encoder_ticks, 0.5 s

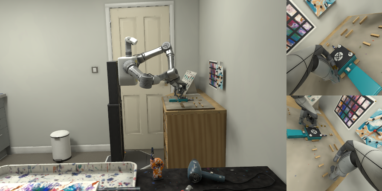R joints 34 71 -41 133 57 -61 31, 549 -248 1024, 0 0 -100, 80 59 0, 6, tips 17 35 122, 18 67 124, 7 47 80, -10 44 71. L joints 114 25 -129 111 -136 43 -53, 554 40 942, 0 1 -100, -98 19 1, 3, tips 18 -37 122, 19 -65 124, 7 -49 67, -12 -46 60. Torso joints 796. Base. Camera 312 -2492 1437, -5 98 -18, 100 4 -4
2437,2853,1583,3566,2692,1350,2406,6,17,35,122,18,67,124,7,47,80,-10,44,71,3341,2333,583,3310,501,2539,1447,3,18,-37,122,19,-65,124,7,-49,67,-12,-46,60,796,0,0,2048

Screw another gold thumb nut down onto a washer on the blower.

2436,2855,1584,3567,2692,1350,2406,6,17,35,122,18,67,124,7,47,80,-10,44,71,3300,2416,614,3322,401,2450,1283,0,18,-43,120,20,-57,120,7,-49,68,-11,-46,60,796,0,0,2048
